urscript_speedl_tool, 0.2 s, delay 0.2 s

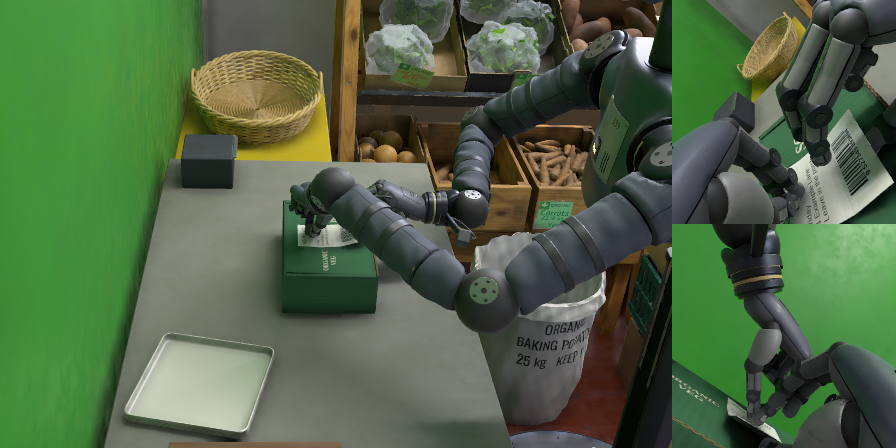R 72 848 1384, -83 56 -8, -56 -83 -5, 24, tips 15 25 124, 24 65 126, 6 64 125, -10 40 64, -21 39 58. L 1 860 1377, -17 97 20, 11 22 -97, 0, tips 15 -44 123, 23 -50 125, 7 -50 125, -10 -43 56, -22 -42 51. Base. Camera 954, 3 52 85, 100 -5 0

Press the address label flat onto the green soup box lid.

speedl(in_tool([0.001, -0.005, -0.023, 0.00, 0.00, 0.00]), a=5) # right
rq_move(196) # right
set_thumb([0.000, 0.010, -0.003]) # right
set_index([0.000, 0.000, 0.000]) # right
set_middle([0.000, 0.000, 0.000]) # right
set_ring([0.000, 0.000, 0.000]) # right
set_little([0.000, 0.000, 0.000]) # right
speedl(in_tool([0.000, 0.000, 0.000, 0.00, 0.00, 0.00]), a=5) # left
rq_move(255) # left
set_thumb([0.000, 0.000, 0.000]) # left
set_index([0.000, 0.000, 0.000]) # left
set_middle([0.000, 0.000, 0.000]) # left
set_ring([0.000, 0.000, 0.000]) # left
set_little([0.000, 0.000, 0.000]) # left
set_base([0.000, 0.000, 0.00])
